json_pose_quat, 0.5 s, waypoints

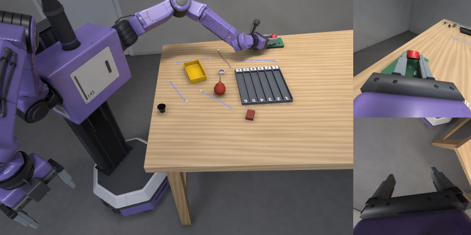R 438 -423 233, 0 0 -100, 0 100 0, 94. L 593 741 34, 50 83 -25, 86 -52 0, 29. Base. Camera 842 -420 719, -43 52 -74, 84 53 -12
{"right": {"position": [0.438, -0.423, 0.233], "rotation": [0.000, 0.000, 1.000, 0.000], "gripper": 0.094}, "left": {"position": [0.593, 0.741, 0.034], "rotation": [0.300, -0.690, -0.389, -0.532], "gripper": 0.029}, "base": [0.000, 0.000, 0.000]}

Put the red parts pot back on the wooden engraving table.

{"left": {"position": [0.584, 0.684, 0.124], "rotation": [0.134, -0.632, -0.565, -0.514], "gripper": 0.024}}
